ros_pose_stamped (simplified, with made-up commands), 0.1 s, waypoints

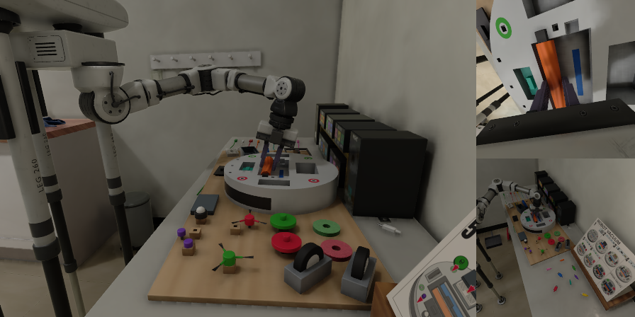R 692 68 89, -25 1 -97, 97 -3 -25, 26. Base. Camera 720 -696 339, -15 95 -29, 99 15 -2
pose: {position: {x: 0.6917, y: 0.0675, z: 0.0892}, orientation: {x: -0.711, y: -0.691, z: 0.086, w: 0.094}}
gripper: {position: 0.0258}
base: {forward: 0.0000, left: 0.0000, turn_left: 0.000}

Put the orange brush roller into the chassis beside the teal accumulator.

pose: {position: {x: 0.6917, y: 0.0676, z: 0.0894}, orientation: {x: -0.709, y: -0.694, z: 0.089, w: 0.092}}
gripper: {position: 0.0318}
